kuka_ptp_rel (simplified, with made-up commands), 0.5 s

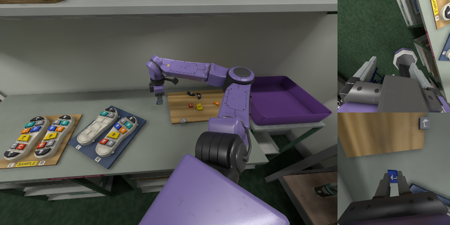R joints 144 83 36 105 60 109 118, 443 -456 934, -1 -2 -100, -72 70 0, 23. L joints 152 52 44 92 -15 -120 69, 484 332 1131, 0 0 -100, 0 -100 0, 94. Torso joints 703. Base. Head -54 48. Camera 96 -64 1417, 39 -54 -75, -81 -59 0

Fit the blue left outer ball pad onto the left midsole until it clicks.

R: PTP_REL {A1 -17.69, A2 -26.79, A3 12.26, A4 -12.42, A5 15.83, A6 -11.36, A7 27.17}
R: GRIP(0.3)
L: PTP_REL {A1 0.05, A2 0.10, A3 -0.01, A4 0.16, A5 -0.08, A6 0.04, A7 0.05}
